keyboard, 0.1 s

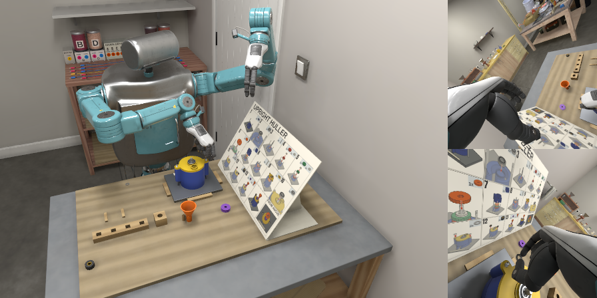R -61 736 1044, 0 100 0, 66 0 -75, 3, tips 18 33 106, 19 58 108, 6 45 65. L 94 432 1020, 0 100 0, 14 0 99, 68, tips 15 -5 124, 23 -88 126, 7 -88 125. Base. Camera 881, 1 55 83, 100 -1 0

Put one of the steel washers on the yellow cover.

R> f2 w4 x3
